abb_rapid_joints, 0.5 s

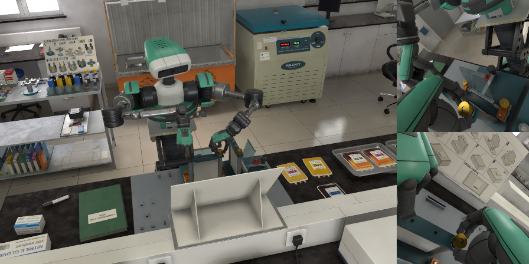R joints 108 22 -90 109 64 -92 91, 480 26 226, 0 1 -100, 100 -9 0, 22, tips 15 28 124, 23 66 125, 6 65 124, -10 43 56, -22 42 51. L joints 99 49 -82 83 127 -94 -80, 480 178 226, -1 -1 -100, 49 87 -1, 22, tips 15 -28 124, 23 -65 125, 6 -66 125, -10 -43 56, -22 -42 51. Torso joints 240. Base. Camera 1816 -171 1187, -84 15 -52, 21 98 -4
T_ROB_R: MoveAbsJ [108.0,22.5,-89.5,108.6,63.8,-91.6,90.7], vmax, fine, tool0;
T_ROB_R: g_MoveTo 22.3;
T_ROB_R: Set_thumb [14.7,28.0,124.2];
T_ROB_R: Set_index [23.4,65.6,125.4];
T_ROB_R: Set_middle [5.7,65.0,124.3];
T_ROB_R: Set_ring [-10.1,42.6,55.9];
T_ROB_R: Set_little [-21.9,41.5,50.8];
T_ROB_L: MoveAbsJ [99.1,48.8,-82.1,83.3,127.5,-94.3,-80.4], vmax, fine, tool0;
T_ROB_L: g_MoveTo 22.1;
T_ROB_L: Set_thumb [14.6,-28.3,124.1];
T_ROB_L: Set_index [23.4,-65.2,125.1];
T_ROB_L: Set_middle [5.9,-65.7,125.0];
T_ROB_L: Set_ring [-10.1,-43.3,55.5];
T_ROB_L: Set_little [-22.1,-42.1,50.5];
Set_torso [239.9];
Set_base [0.0,0.0,0.0];

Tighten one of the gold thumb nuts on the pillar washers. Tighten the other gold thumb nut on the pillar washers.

T_ROB_R: MoveAbsJ [102.7,34.7,-84.7,108.7,77.8,-64.8,33.0], vmax, fine, tool0;
T_ROB_R: g_MoveTo 25.3;
T_ROB_R: Set_thumb [14.8,27.7,124.0];
T_ROB_R: Set_index [23.4,67.6,125.4];
T_ROB_R: Set_middle [5.7,67.0,124.3];
T_ROB_R: Set_ring [-10.4,42.4,56.0];
T_ROB_R: Set_little [-21.1,40.7,51.3];
T_ROB_L: MoveAbsJ [102.2,65.2,-85.2,106.1,113.0,-65.7,-30.5], vmax, fine, tool0;
T_ROB_L: g_MoveTo 25.5;
T_ROB_L: Set_thumb [14.6,-26.5,124.4];
T_ROB_L: Set_index [23.4,-67.2,125.1];
T_ROB_L: Set_middle [5.9,-67.6,125.0];
T_ROB_L: Set_ring [-10.4,-42.7,55.6];
T_ROB_L: Set_little [-21.5,-41.7,50.9];
Set_torso [238.9];
Set_base [-0.1,0.0,0.0];
